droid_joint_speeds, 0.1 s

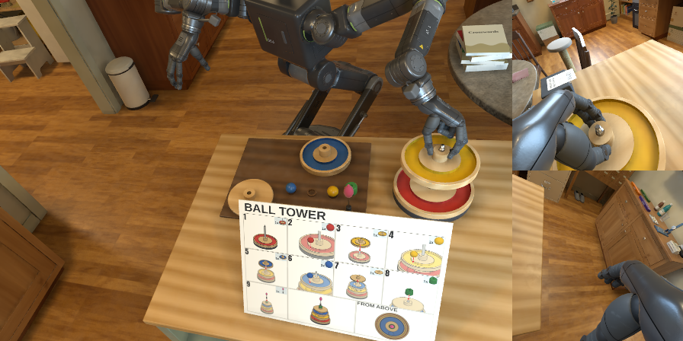R joints 123 12 -81 92 77 -97 79, 502 38 262, 0 0 -100, 100 0 0, 96, tips 15 -12 123, 21 106 124, 4 106 125, -13 107 122, -28 104 102. L joints 45 127 -52 100 73 -69 122, 258 749 168, 33 19 -92, 50 -87 -1, 26, tips 15 -26 124, 24 -68 126, 6 -67 125, -10 -42 56, -22 -42 51. Torso joints 180. Base. Camera 933 1018 885, -34 -60 -73, -74 65 -19

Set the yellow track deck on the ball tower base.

[0.00, 0.00, 0.00, 0.00, 0.00, 0.00, 0.00, 0.00, 0.000, 0.000, 0.000, 0.000, 0.000, 0.000, 0.000, 0.000, 0.000, 0.000, 0.000, 0.000, 0.000, 0.000, 0.000, 0.01, -0.14, -0.27, 0.08, -0.24, 0.17, 0.29, 0.88, 0.000, 0.000, 0.000, 0.000, 0.000, 0.000, 0.000, 0.000, 0.000, 0.000, 0.000, 0.000, 0.000, 0.000, 0.000, 0.000, 0.000, 0.000, 0.00]
